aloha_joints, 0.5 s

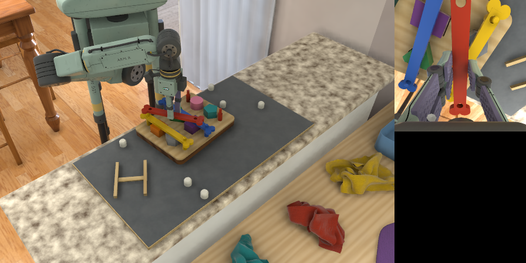R joints 52 116 -59 120 128 -101 22, 539 105 146, 0 -1 -100, 84 -55 0, 21. Torso joints 577. Base. Camera 1500 -88 954, -71 20 -68, 28 96 0
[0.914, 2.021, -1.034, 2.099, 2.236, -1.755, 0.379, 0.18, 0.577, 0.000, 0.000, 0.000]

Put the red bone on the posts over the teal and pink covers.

[0.536, 2.017, -1.011, 2.125, 2.257, -1.749, 1.145, 0.00, 0.577, 0.000, 0.000, 0.000]
